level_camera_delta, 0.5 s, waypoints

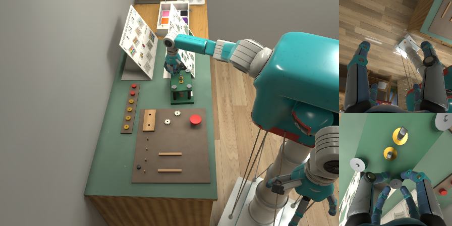R -37 1048 1169, 1 100 1, -97 1 23, 35, tips 0 -24 123, 24 0 123, 0 25 123, -25 0 123. L 276 658 264, 0 100 0, -88 0 48, 126, tips 0 73 123, 73 0 123, 0 -73 123, -73 0 123. Base. Camera 1165, -4 77 64, 100 6 0

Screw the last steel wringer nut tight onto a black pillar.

R500500500499382499501t500500500i500500500m500500500r500500500 L499500500 B499500500
